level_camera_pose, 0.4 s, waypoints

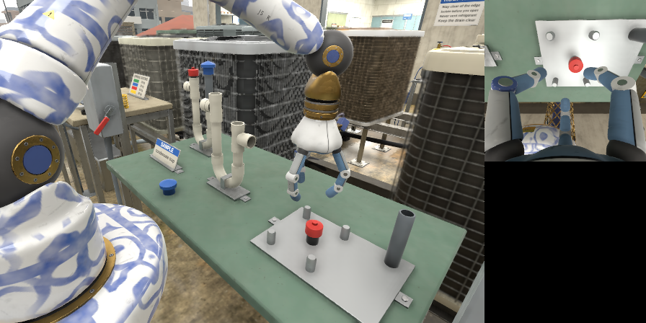R 138 281 476, -2 100 0, 21 0 -98, 66, tips 0 -41 146, 35 20 146, -35 21 146. Base. Camera 413, 0 43 90, 100 -1 0
R534570369498600500521500402066t500500500i500500500m500500500 B500500500

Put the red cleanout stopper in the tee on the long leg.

R539580364499600500521500402066
